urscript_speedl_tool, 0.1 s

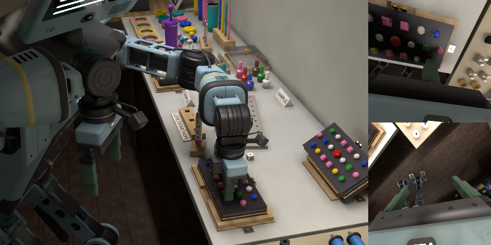R -154 567 805, 0 100 0, -23 0 -97, 110. L 105 761 980, 0 100 0, 22 0 -98, 0. Base. Camera 827, 0 50 87, 100 0 0

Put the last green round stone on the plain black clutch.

speedl(in_tool([0.000, 0.000, 0.000, 0.00, 0.00, 0.00]), a=5) # right
rq_move(0) # right
speedl(in_tool([0.005, -0.041, -0.070, 0.00, 0.00, 0.00]), a=5) # left
rq_move(255) # left
set_base([0.000, 0.000, 0.00])
